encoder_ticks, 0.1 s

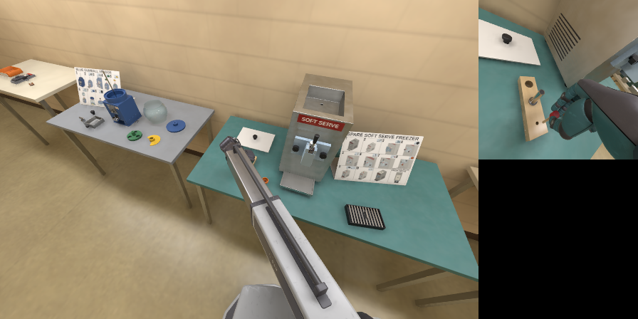R joints -40 78 295 -37 -79 96, 713 421 116, -1 2 -100, 67 -74 -2, 8, tips 16 37 121, 23 61 122, 7 59 123, -8 28 66, -17 30 58. Torso joints 704. Base. Head 21 48. Camera 27 201 961, 62 24 -75, 36 -93 0
1592,2932,295,1631,1154,3140,8,16,37,121,23,61,122,7,59,123,-8,28,66,-17,30,58,704,0,0,2048,2289,2599

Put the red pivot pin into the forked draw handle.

1618,2957,263,1669,1136,3122,0,15,46,118,22,59,121,5,51,120,-8,28,64,-16,30,58,704,0,0,2048,2289,2599
